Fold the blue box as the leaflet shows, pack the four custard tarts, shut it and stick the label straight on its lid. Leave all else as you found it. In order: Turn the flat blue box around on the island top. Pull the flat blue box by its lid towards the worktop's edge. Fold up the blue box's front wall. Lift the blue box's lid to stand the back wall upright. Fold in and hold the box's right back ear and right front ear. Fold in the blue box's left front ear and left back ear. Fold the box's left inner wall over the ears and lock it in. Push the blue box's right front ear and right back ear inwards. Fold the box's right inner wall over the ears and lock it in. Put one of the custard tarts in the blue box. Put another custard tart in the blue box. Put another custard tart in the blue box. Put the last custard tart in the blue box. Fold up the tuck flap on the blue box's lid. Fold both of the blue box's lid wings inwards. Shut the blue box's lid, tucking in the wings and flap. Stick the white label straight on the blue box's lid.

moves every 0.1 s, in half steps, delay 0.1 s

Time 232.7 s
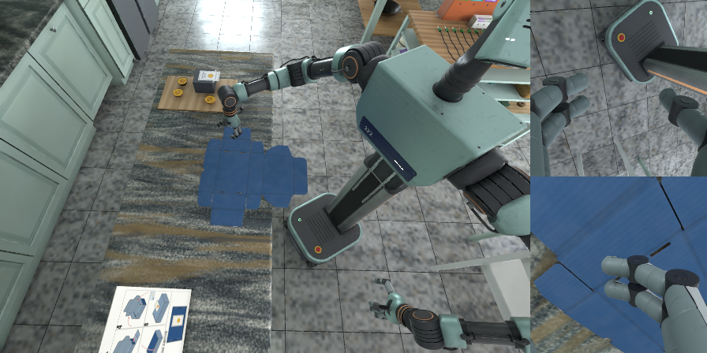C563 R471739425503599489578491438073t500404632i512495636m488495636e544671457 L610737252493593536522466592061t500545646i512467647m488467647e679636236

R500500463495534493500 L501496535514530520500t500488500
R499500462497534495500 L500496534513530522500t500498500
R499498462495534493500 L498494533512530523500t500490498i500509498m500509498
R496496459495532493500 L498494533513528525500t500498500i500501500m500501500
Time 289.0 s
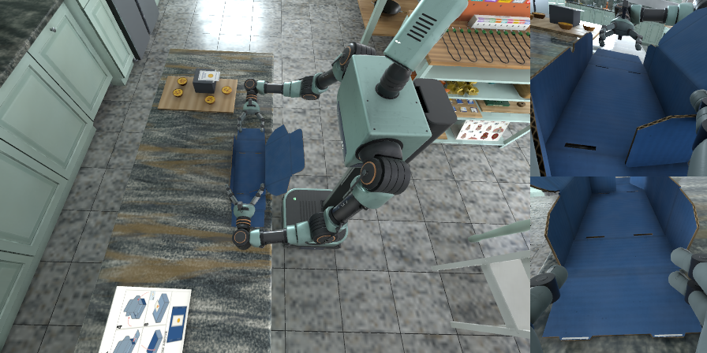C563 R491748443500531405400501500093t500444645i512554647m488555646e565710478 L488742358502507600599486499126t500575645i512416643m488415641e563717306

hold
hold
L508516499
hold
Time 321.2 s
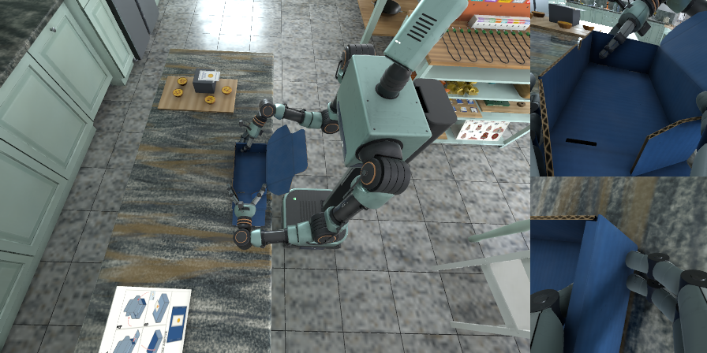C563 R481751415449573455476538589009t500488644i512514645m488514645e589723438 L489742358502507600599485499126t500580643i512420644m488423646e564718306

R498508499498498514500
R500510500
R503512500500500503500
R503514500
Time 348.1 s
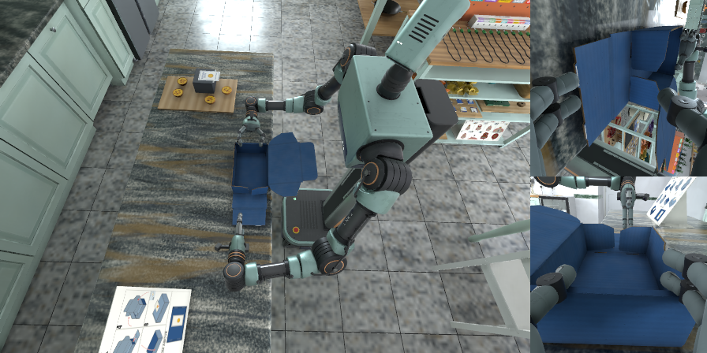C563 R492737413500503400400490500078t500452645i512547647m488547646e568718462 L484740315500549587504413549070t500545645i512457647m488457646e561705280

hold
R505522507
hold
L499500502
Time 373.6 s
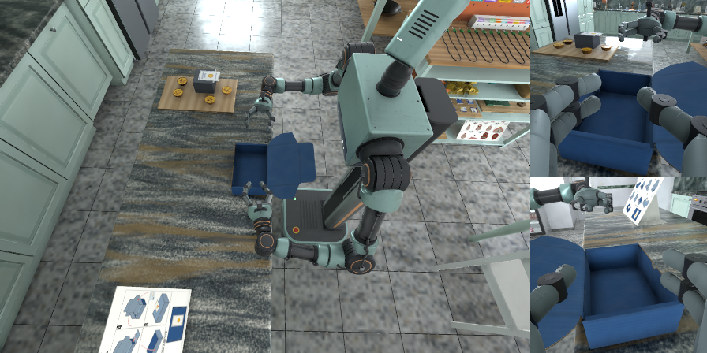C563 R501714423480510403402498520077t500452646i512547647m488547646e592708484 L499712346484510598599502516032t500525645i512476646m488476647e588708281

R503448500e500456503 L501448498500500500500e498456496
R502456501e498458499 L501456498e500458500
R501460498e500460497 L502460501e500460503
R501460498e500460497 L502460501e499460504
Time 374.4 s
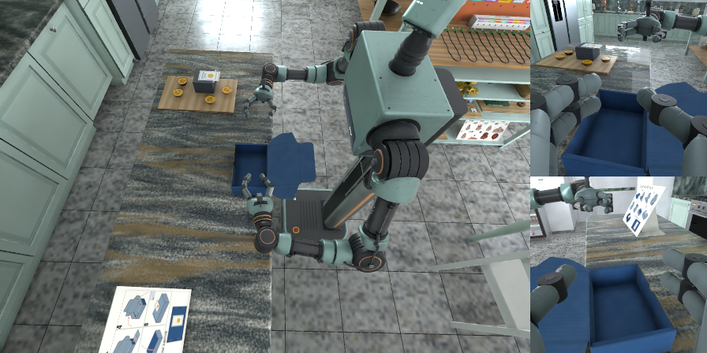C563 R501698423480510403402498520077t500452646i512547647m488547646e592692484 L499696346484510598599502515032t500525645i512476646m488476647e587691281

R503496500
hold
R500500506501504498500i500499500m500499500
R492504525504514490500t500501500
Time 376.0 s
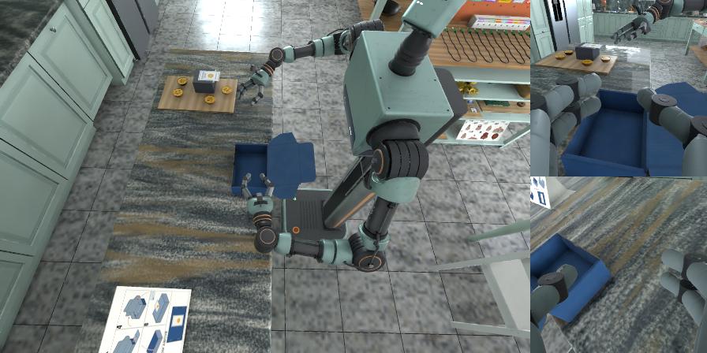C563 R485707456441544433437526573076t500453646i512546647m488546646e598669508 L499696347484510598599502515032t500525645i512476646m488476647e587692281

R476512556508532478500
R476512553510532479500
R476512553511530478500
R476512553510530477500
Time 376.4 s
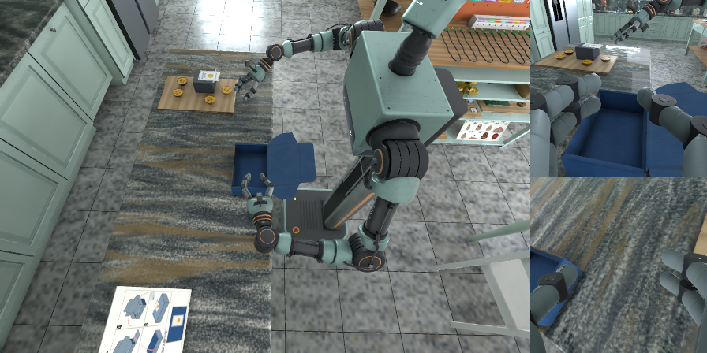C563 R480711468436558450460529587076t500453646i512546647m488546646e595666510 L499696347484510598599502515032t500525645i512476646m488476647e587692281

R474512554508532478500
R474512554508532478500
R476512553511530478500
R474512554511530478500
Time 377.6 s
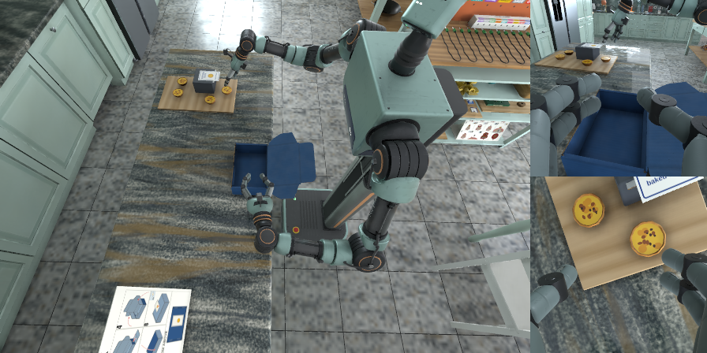C563 R462721505459591504535511593076t500453646i512546647m488546646e564681491 L499696347484510598599502515032t500525645i512476646m488476647e588692281

R475512550509528481500
R486506528508516488500
hold
hold
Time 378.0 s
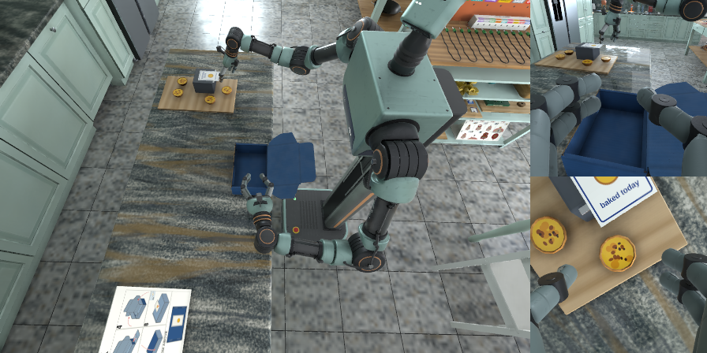C563 R457724515474595515552500586076t500453646i512546647m488546646e549678485 L499696347484510598599502515032t500525645i512476646m488476647e588692281

hold
hold
R500504500
R496532499
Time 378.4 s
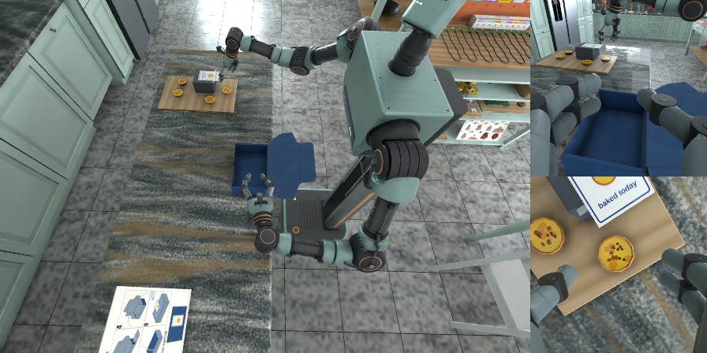C563 R458724515474595516552500586076t500453646i512546647m488546646e549678484 L499696346484510598599502515032t500525645i512476646m488476647e588692281

R492562501
R493572499
R493564499
R498556499
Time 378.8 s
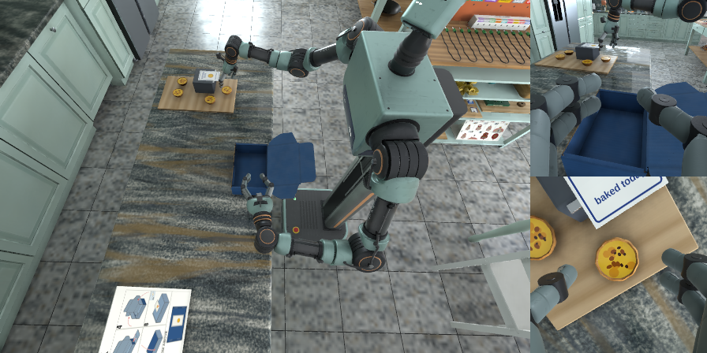C563 R456735515474595516552500586076t500453646i512546647m488546646e547679481 L499696346484510598599502515032t500525645i512476646m488476647e588692281

R501552498
R501546498
R501540498
R503524500
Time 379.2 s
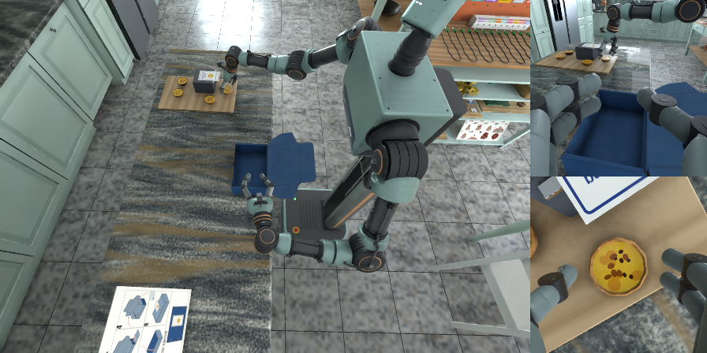C563 R455747515474595516552500586076t500453646i512546647m488546646e545679478 L499696347484510598599502515032t500525645i512476646m488476647e588692281

R503506500
hold
hold
hold
Rt500503500i500496500m500496500
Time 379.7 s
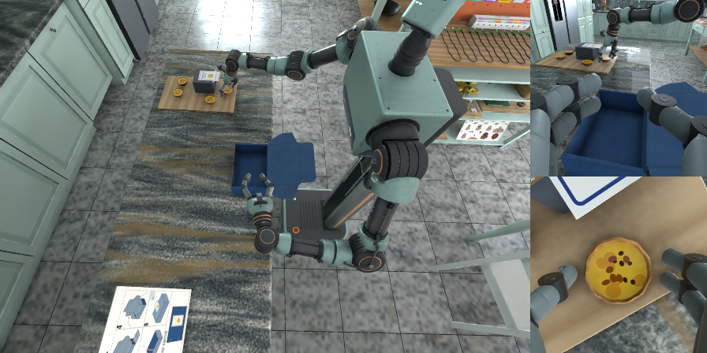C563 R455750515474595516552500586076t500453646i512546647m488546646e544678478 L499696346484510598599502515032t500525645i512476646m488476647e588692281

Rt500504500i500495500m500495500
Ri500495500m500495500
Rt500504500i500495500m500495500
Rt500504500i500495500m500495500
Rt500505500i500495500m500495500
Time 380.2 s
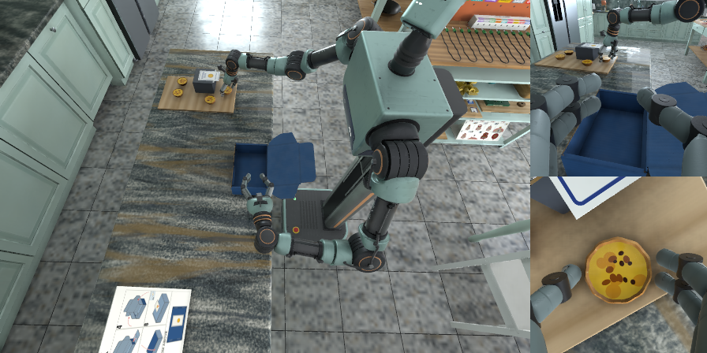C563 R455750515474595516552500586066t500457646i512540647m488540646e544678478 L499696346484510598599502515032t500525645i512476646m488476647e588692281

Rt500505500i500495500m500495500
Rt500505500i500495500m500495500
Rt500505500i500495500m500495500
Rt500505500i500495500m500495500
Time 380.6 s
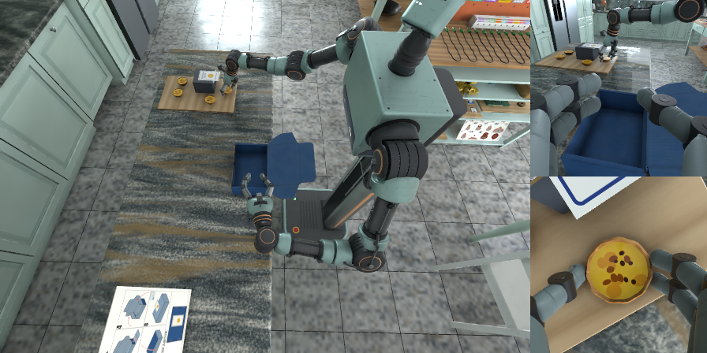C563 R455750515474595516552500586055t500463646i512535647m488535647e544679478 L499696346484510598599502515032t500525645i512476646m488476647e588692281

Rt500499500i500499500m500495500
Rt500501500m500499500
Rt500505499i500497499m500498499
Rt500507499
R503494500
R503478500i500496500m500497500
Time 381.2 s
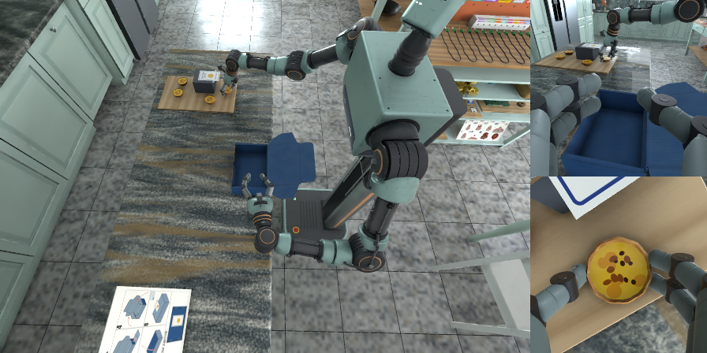C563 R455750515474595516552500586051t500465645i512534646m488533646e544679478 L499696347484510598599502515032t500525645i512476646m488476647e588692281

R503460500
R504444498t500504499
R507430498
R508414494500502500500
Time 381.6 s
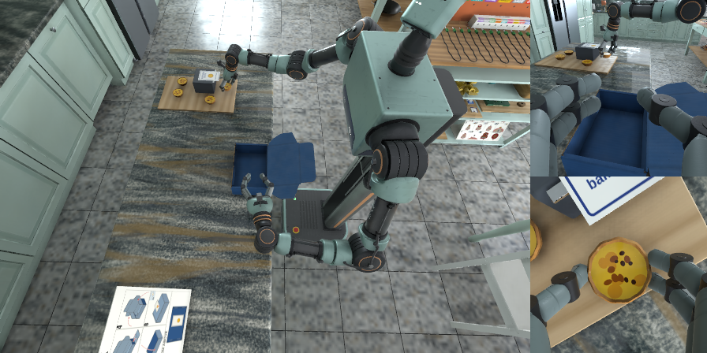C563 R455741515474595517552500586050t500466645i512533647m488532646e546679479 L499696347484510598599502515032t500525645i512476646m488476647e588692281

R510410485
R508426457500510500500i500496499m500496499
R504450425500518500500
R500478402498524499500
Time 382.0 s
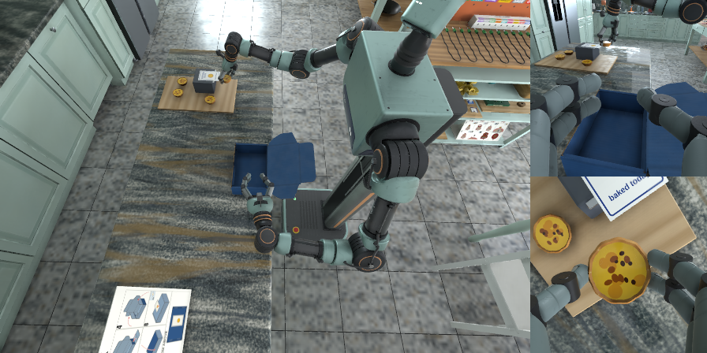C563 R457725508474595518556500583049t500466645i512533647m488532646e549680481 L499696347484510598599502515032t500525645i512476646m488476647e588692281

R495494393500526500500
R495502390500528500500
R496504388500528500500
R496504391500528500500
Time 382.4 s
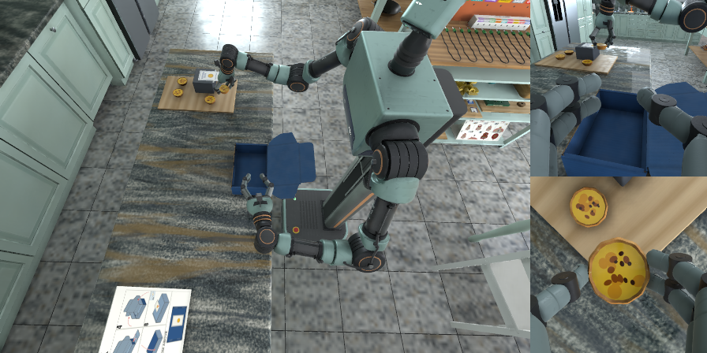C563 R456724486478595522571500570048t500466645i512532646m488531646e546686467 L499696346484510598599502515032t500525645i512476646m488476647e588692281

R498504390500528500500
R496504394500528500500
R496504391500528500500
R496504391500528500500
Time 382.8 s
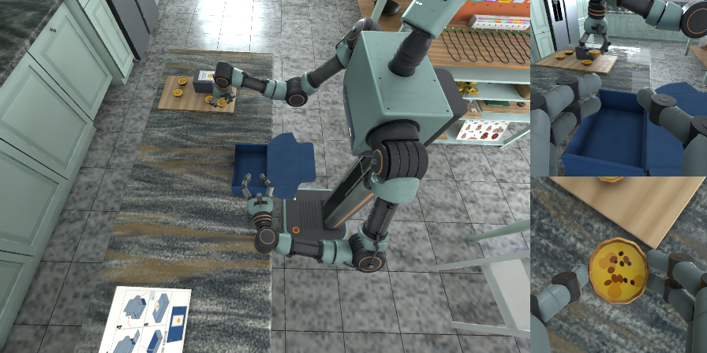C563 R455725463483595527584500554048t500466645i512532646m488531646e543688447 L499696346484510598599502515032t500525645i512476646m488476647e588692281

R498502398500526500500
R500500436500516500500
hold
hold
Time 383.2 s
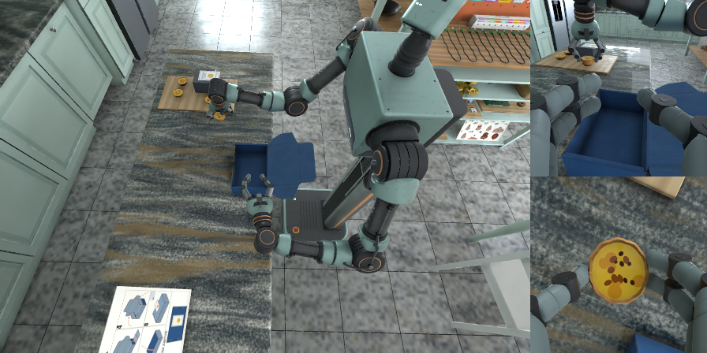C563 R454726445488595529591499540048t500466645i512532646m488531646e540685432 L499696346484510598599502515032t500525645i512476646m488476647e588692281

hold
hold
hold
R503500503
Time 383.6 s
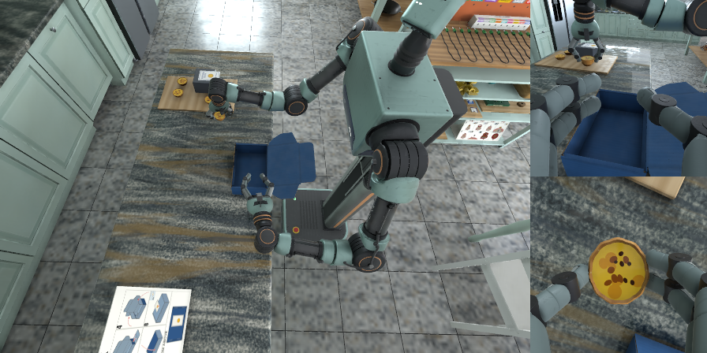C563 R454726446488595529591500541047t500466645i512532646m488530646e540685432 L499696346484510598599502515032t500525645i512476646m488476647e588692281

hold
hold
hold
B499499502
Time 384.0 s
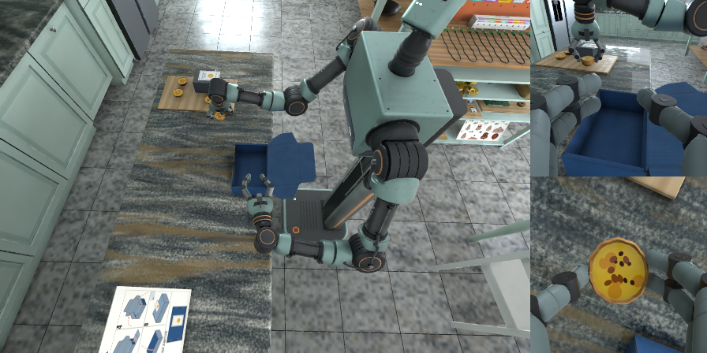C563 R454726446488595529591500541047t500466645i512531646m488530646e540685432 L499696346484510598599502515032t500525645i512476646m488476647e588692281

B497496508
B493491517
B489485526
B485480535
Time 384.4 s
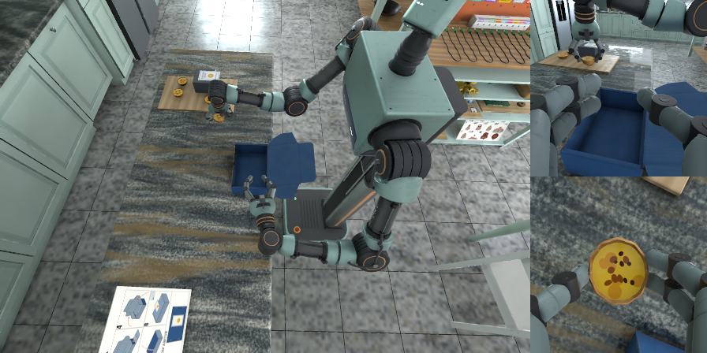C563 R453726443487595529590499544047t500466645i512531646m488530646e540685432 L502697344481510598598502519032t500525645i512476646m488476647e591692282

B482476542
B478472550
B476468557
B474465563
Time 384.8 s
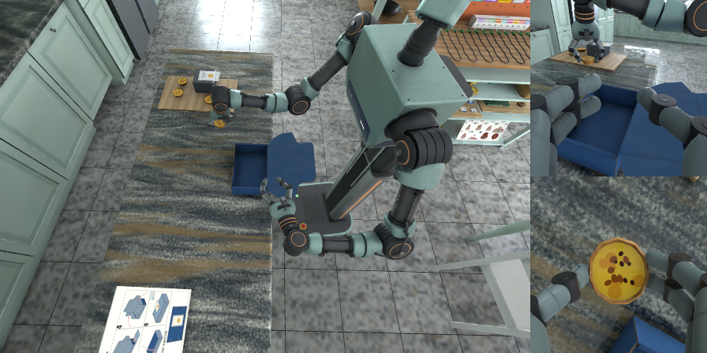C563 R455726433483595527583499556047t500466645i512531646m488530646e542685434 L517696342468510594595502532032t500525645i512476646m488476647e612692291

B472462569
B470458574
B469455578
B468454581
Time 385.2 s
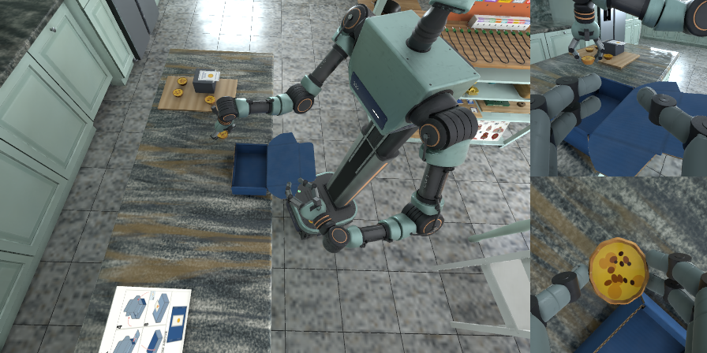C563 R460726417478595523570499572047t500466645i512531646m488530646e544685436 L539696341449510586586502551032t500525645i512476646m488476647e641692310

R500498506 B468454582
B468453582
B467453583
B467453582
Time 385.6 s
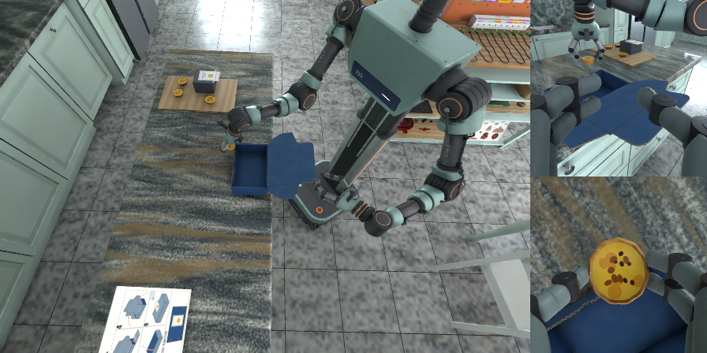C563 R469726401473595516550499587047t500466645i512531646m488530646e546685439 L565696346430510570571502570032t500525645i512476646m488476647e671692341

B469456578
B469456577
R500500503498500499500 B471459573
B473462568
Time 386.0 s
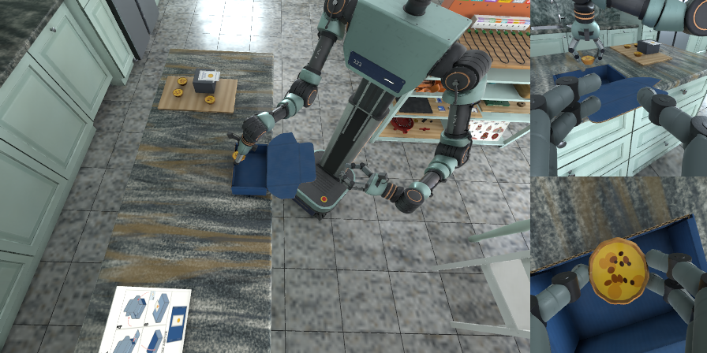C563 R482726387470595510529499596047t500466645i512531646m488530646e548685443 L587696357415510552553502585032t500525645i512476646m488476647e692692377

R497498503 B476467560
B478471553
B481475546
B484479539
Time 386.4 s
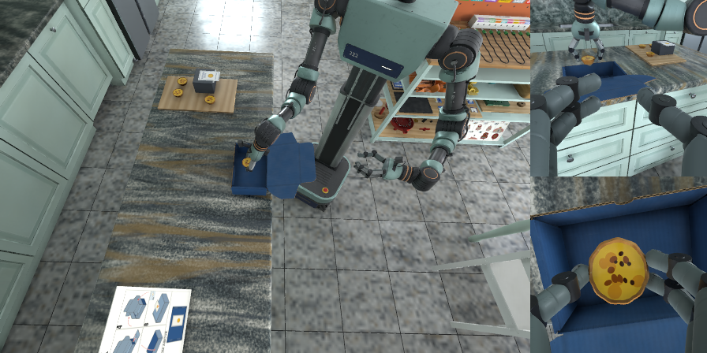C563 R493726380469595504511500599047t500466645i512531646m488530646e548684446 L602696368407510536537502593032t500525645i512476646m488476647e702692408

B487483530
B490488522
B494493514
hold
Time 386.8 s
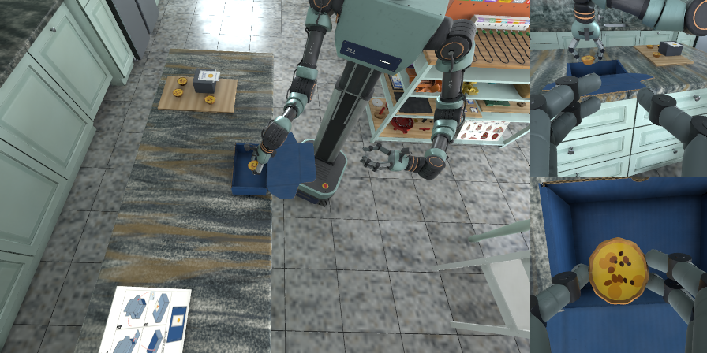C563 R498726377469595501503500600047t500466645i512531646m488530646e548685448 L608696375405510528529502596032t500525645i512476646m488476647e705692425

hold
hold
hold
hold
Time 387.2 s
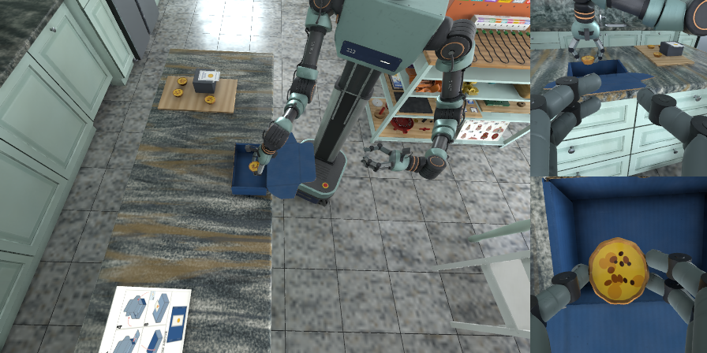C563 R499726376469595501503500600047t500466645i512531646m488530646e548685448 L609696374405510528528502596032t500525645i512476646m488476647e706692426

hold
hold
hold
hold
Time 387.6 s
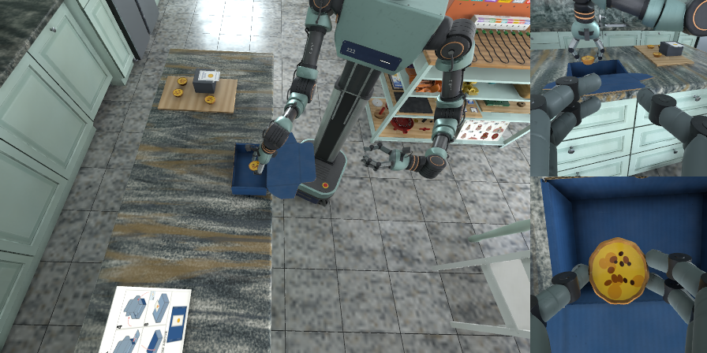C563 R499726376469595501503500600047t500466645i512531646m488530646e548685448 L609696375405510528528502596032t500525645i512476646m488476647e706692426

hold
R498534499
R497568495
R497582495t500504500m500498500
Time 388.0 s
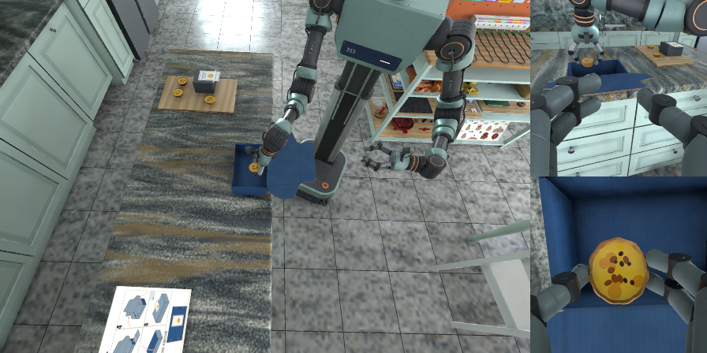C563 R499731376469595501503499600047t500466645i512531646m488530646e548685448 L609696374405510528528502596032t500525645i512476646m488476647e706692426

R497574497
R500566503i500497500
R502556504m500497500
R500540503
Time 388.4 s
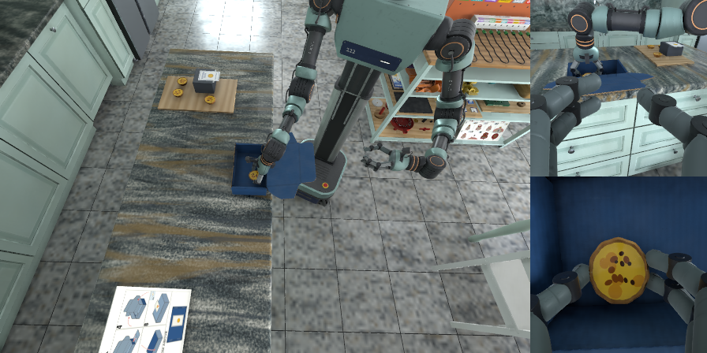C563 R499747375469595501503499600047t500467645i512531646m488531646e547684448 L609696374405510528528502596032t500525645i512476646m488476647e706692426

R500524503
R500510503
hold
hold
